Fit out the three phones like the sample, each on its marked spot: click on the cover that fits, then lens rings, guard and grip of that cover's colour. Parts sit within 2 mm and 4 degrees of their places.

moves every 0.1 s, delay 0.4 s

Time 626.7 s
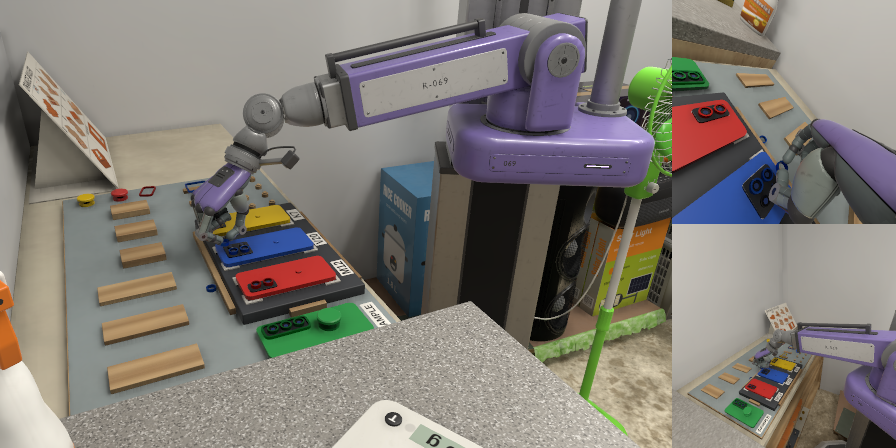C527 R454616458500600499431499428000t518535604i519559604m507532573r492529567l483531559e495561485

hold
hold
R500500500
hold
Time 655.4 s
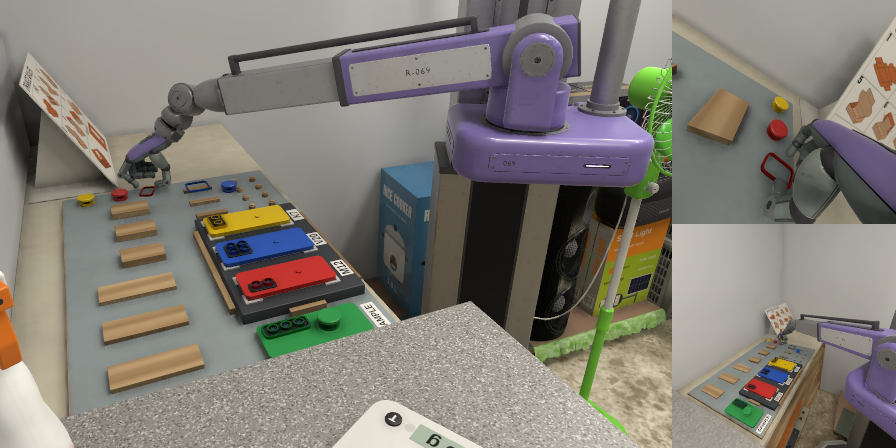C527 R394627541500600500400500490015t517524605i517572605m506536587r492531578l482532570e445571541

hold
Rt500504500i500496500
Rt500506500i500495500
Ri500495500
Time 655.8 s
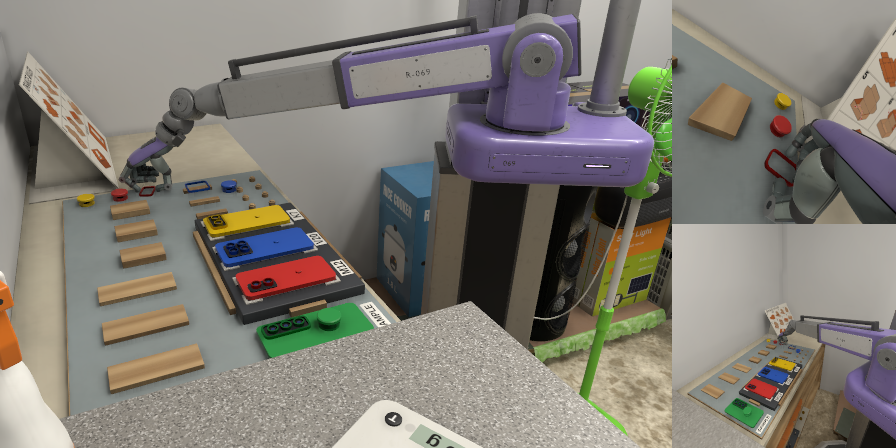C527 R394629542500600500400500491015t517524605i517572605m506536587r492531578l482532570e445573541

Rt501501499i501495499
Ri501497498m500500499r500500499l501500500
Rt500504497i501494497m501499497r500499496l501499497
Ri501496498m501498496l502499496
Rt500505498i501494498m500498496r500499496
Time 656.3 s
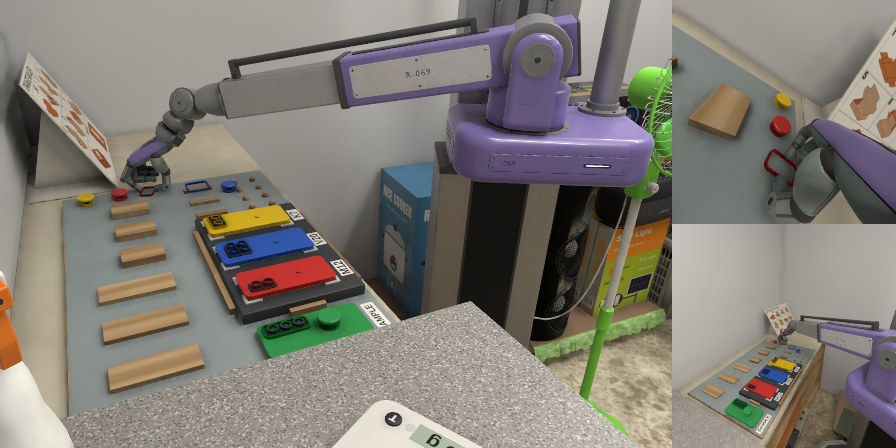C527 R394629542500600500400500491010t517527605i517568606m506536586r492531578l482532570e445573541

R501497499t501506498i501493498m500498496r500499496l501499496
R501491499t501507498i501492497m500498496r500499496l501499496
R502482497501501500500t500508497i501491496m500499496r500499496l501499496
R504472495t500509497i502490496m500499496r500499496l501500497
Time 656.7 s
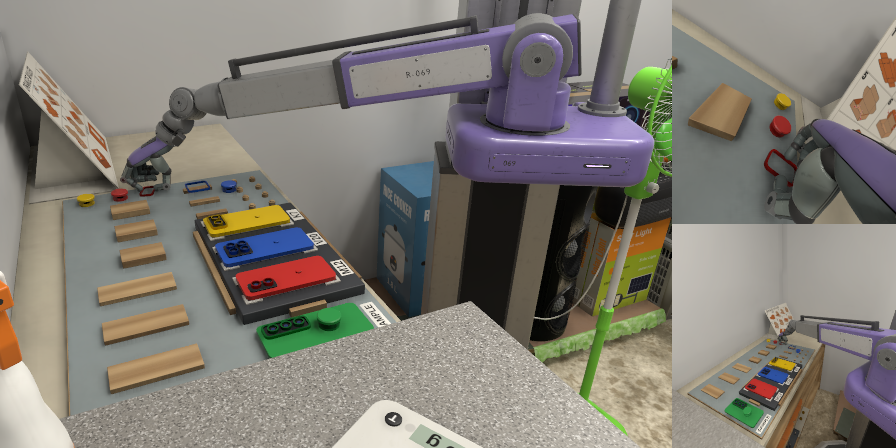C527 R394629542500600500400500491008t517527604i518566604m507534583r492530575l483531567e445573541

R511469485500504500500t500510496i502490495m500499496r500499496l501500497
R521472472500509500500m500499496r500499496
R529482459500513500500i501490495m500500497r500499496l500500498
R533491454500514500500
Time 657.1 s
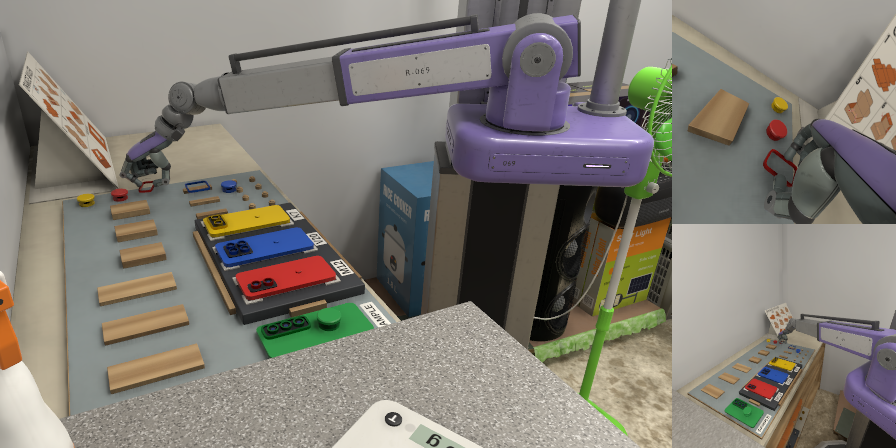C527 R394624541500600500400500491007t518528605i518566605m507532578r492529571l483530562e446570541

R534497453500515500500m500500497r500500497l500501498
R534499453500515500500
R535499452500515500500
R535499452500515499500m500501498r500501498
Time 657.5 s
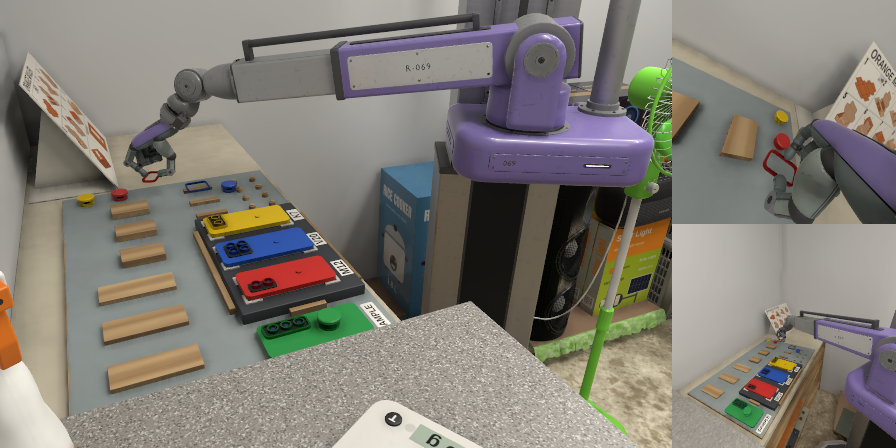C527 R403615529500600500400500504006t518528605i518566605m507532574r492528567l483530559e454562530

R534500453500515499500
R534500453499515500500
R534500453499515500500
R534499453499515499500
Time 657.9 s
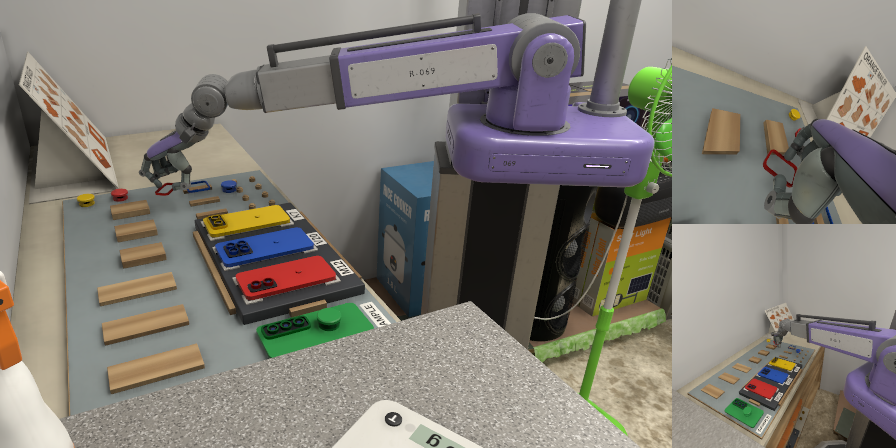C527 R416615511499600501403499525006t518528605i518566605m507532571r492528565l483531557e468561508

R534499453500515499500
R534500453500515499500
R534500453500515499500
R534500453499515499500
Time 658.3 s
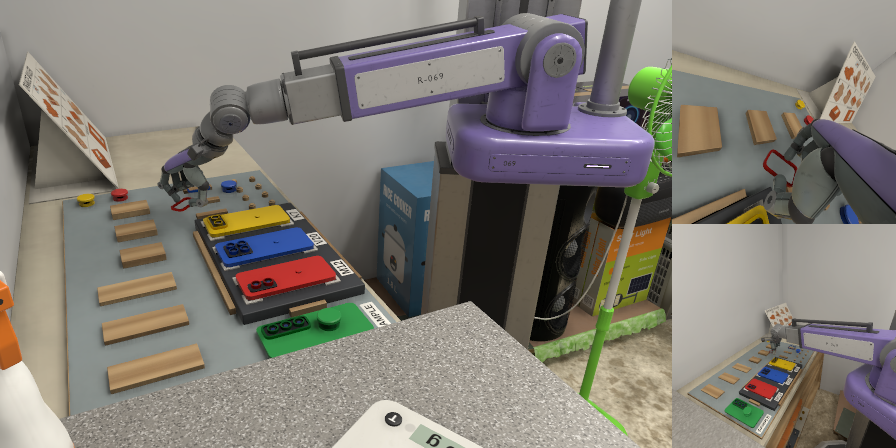C527 R430615492499600500410499544007t518528605i518566605m507532570r492529564l483531557e480561489

R534500453499515499500
R534500452499515499500
R534500453499515499500
R534500452499515499500
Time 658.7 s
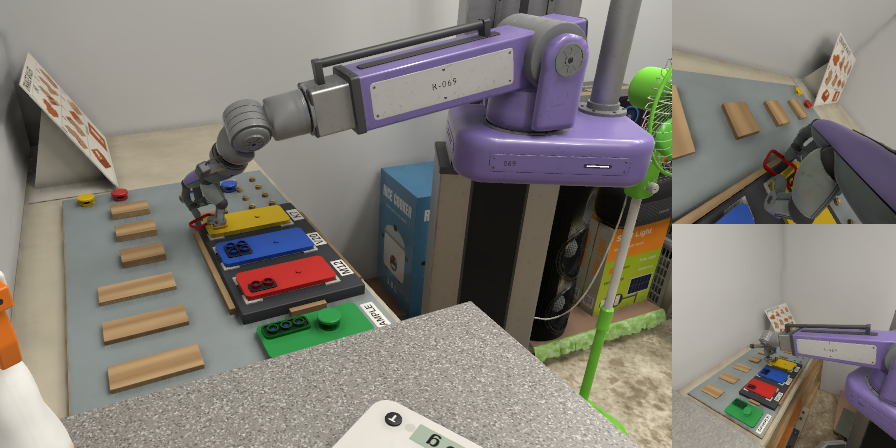C527 R443615474500600501422499562007t518528605i518566605m507532570r492529564l483531557e490560469

R534500453499515499500
R533500452500516499500
R532500455500515498500
R529500459499513498500
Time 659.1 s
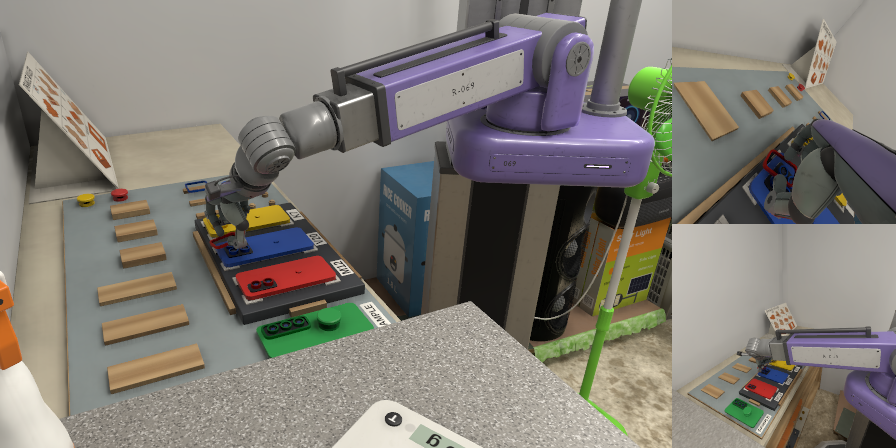C527 R457615455499600501436499577007t518528605i518566605m507532570r492529564l483531557e499560450

R521503471499509498500
R511509484499505499500
R503511494
R500506499
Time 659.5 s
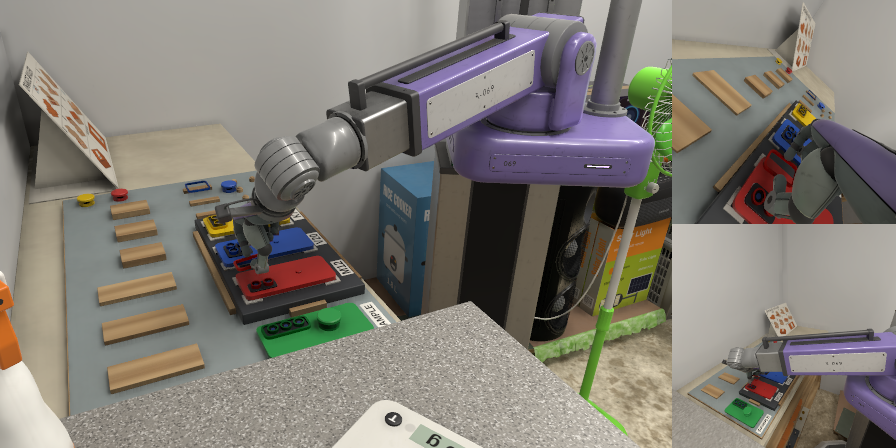C527 R470615437499600501453498588007t518528605i518566605m507532570r492529564l483531557e505561431

hold
hold
hold
hold
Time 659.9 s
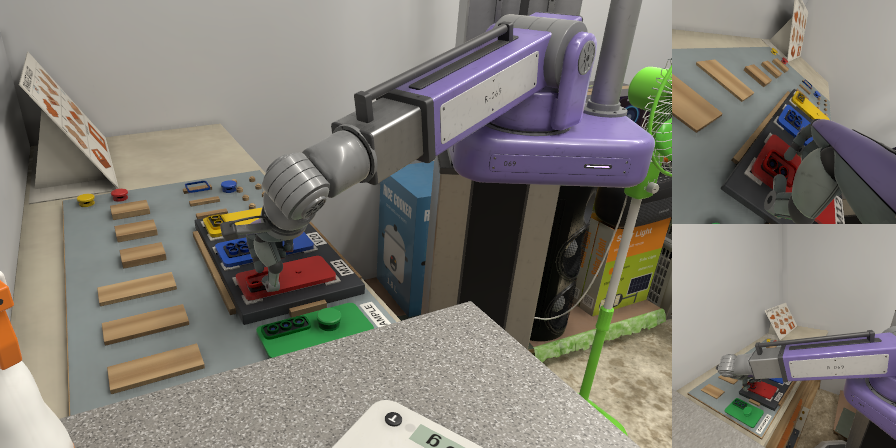C527 R474618431499600501459499591007t518528605i518566605m507532570r492529564l483531557e507563424

hold
R500500501t499510495
hold
R500500501
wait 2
R500502501
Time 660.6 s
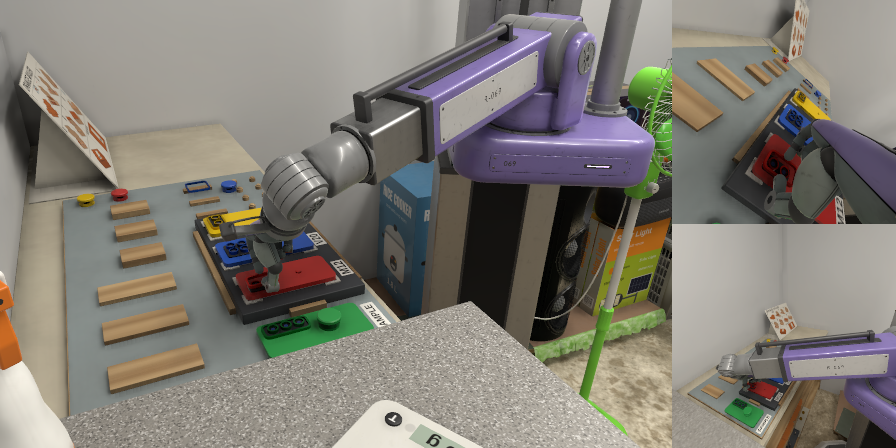C527 R474618431500600500459500591007t518528605i518566605m507532570r492529564l483531557e507563424

R500504501500499500500
R500505501
R500504500
R500503500
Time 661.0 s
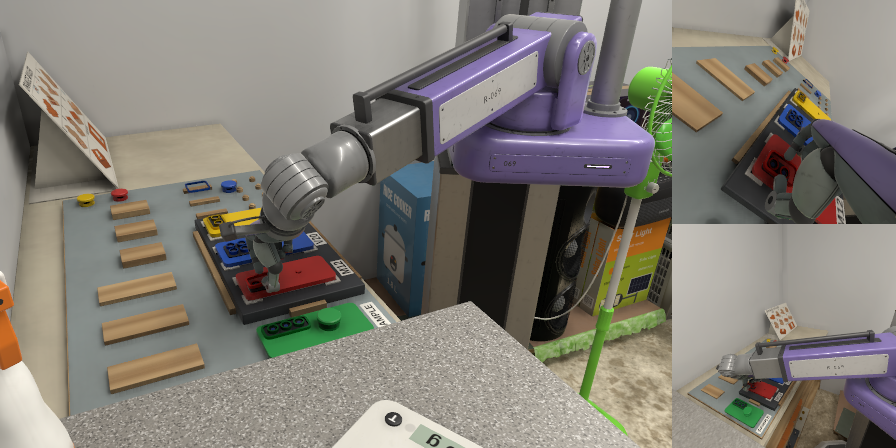C527 R474618431500600500459500591007t517528605i518566605m507532570r492529564l483531557e507563424

hold
R500501501
hold
hold
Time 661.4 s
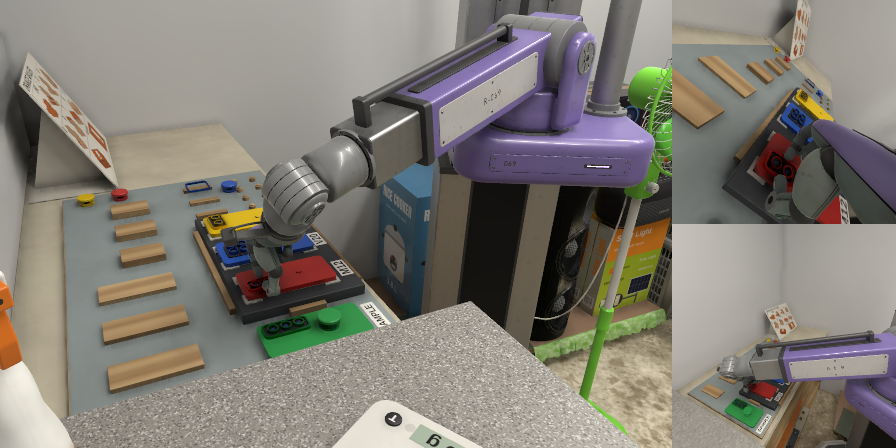C527 R474620431500600500458500591007t517528605i518566605m507532570r492529564l483531557e507565424

R500504500t500512494i503487494m500500501l501500501
R500507500500501500500t501519490i504481489m500500502
R500510500t501522489i504479487m500500501
R500513500
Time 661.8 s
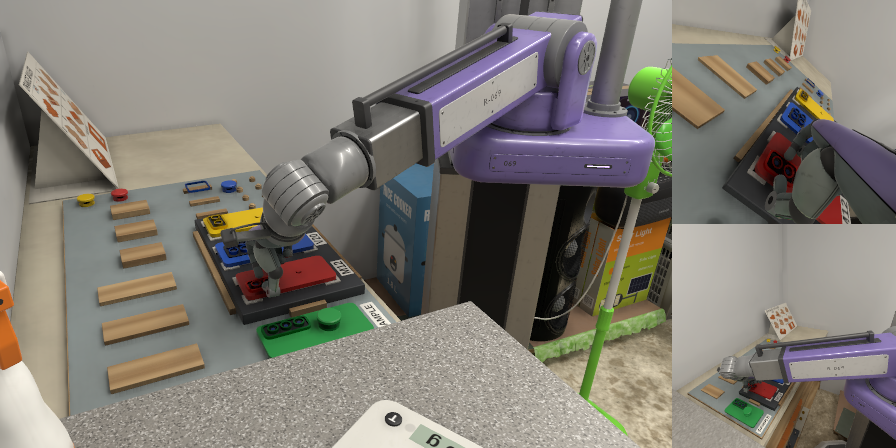C527 R474620431500600500458500591007t517528605i518566605m507532570r492529564l483531557e507565424

R500514500t503522489m500500499
R500514500
R500514500
R500513500
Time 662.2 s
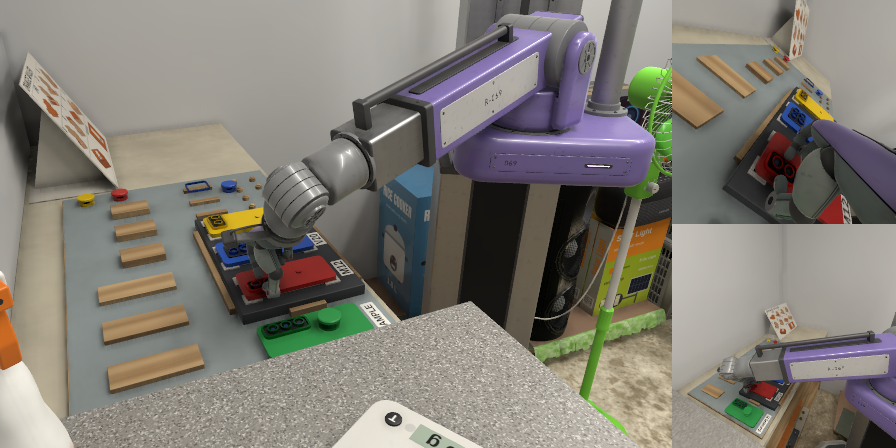C527 R474621431499600501459499591007t517527604i518566604m507532571r492529564l483531557e507566424

R500509500
R500505500
R499501500
R500497500
R500497500
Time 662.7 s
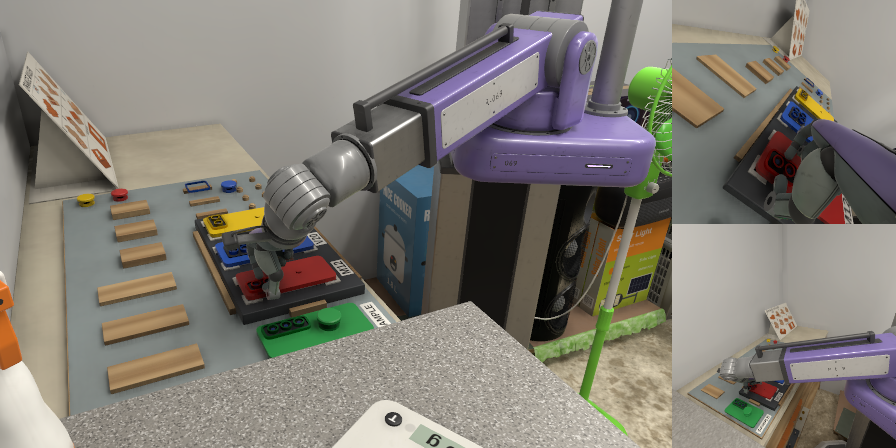C527 R474621431499600501459499591007t518527603i519566603m507532570r492529564l483531557e507566424

hold
hold
R500502500500502500500t502525486i504478485r499500498
R500505500500503500500i505477484
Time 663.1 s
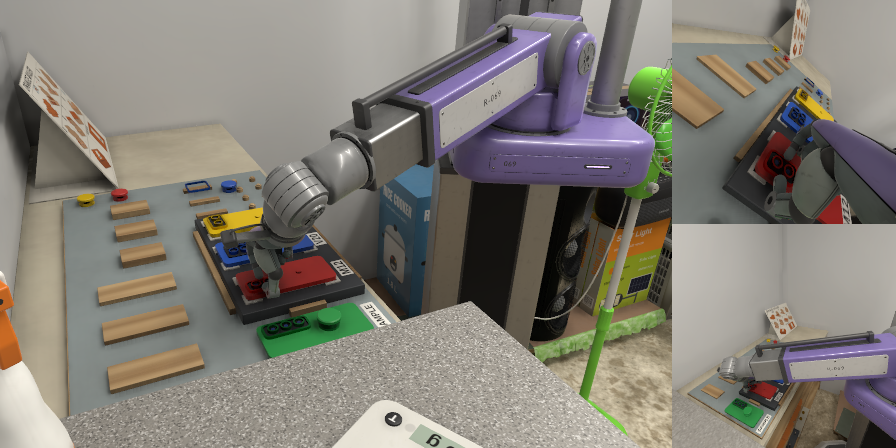C527 R474621431500600500459499591007t518527605i519565605m507532570r492529564l483531557e507566424

R500508500t503526485
R500511500
R501513501
R501515501
R501515501
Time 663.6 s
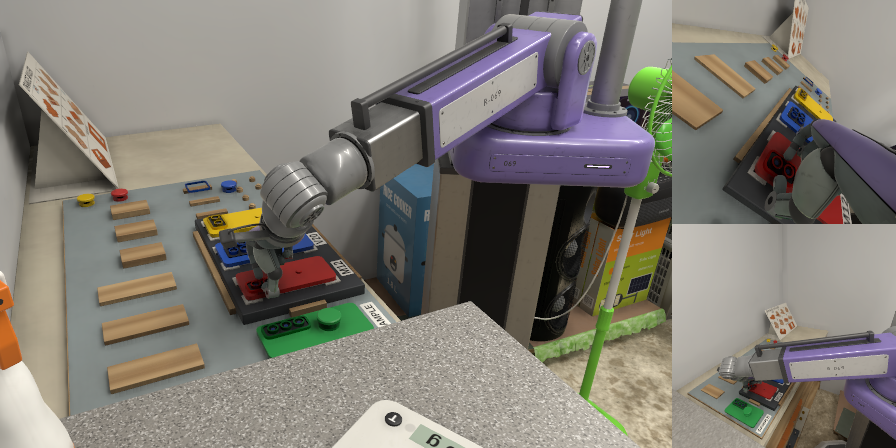C527 R474621431499600500461499592007t517527605i518565605m507532570r492529564l483531557e506566424

R500516501t503525488
hold
R500514501
R500510501
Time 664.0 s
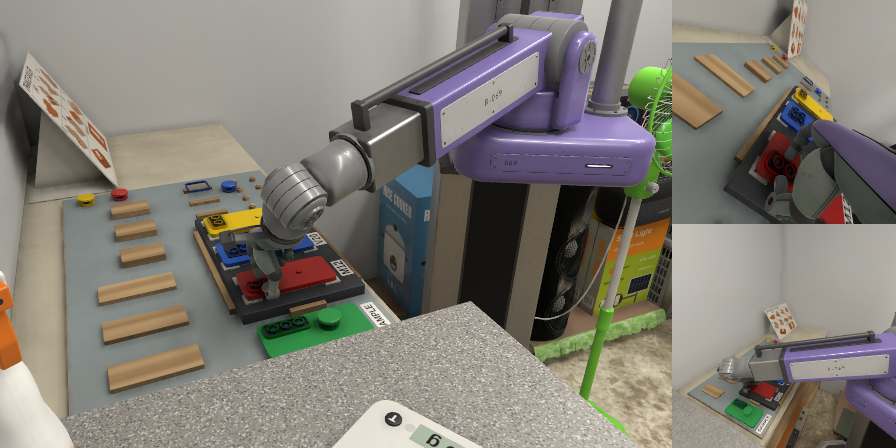C527 R474621431499600501461499592007t517527604i518566603m507532570r492529564l483531557e506566423

R501506501
R501501501
R501497501
R501497501
Rt504526486
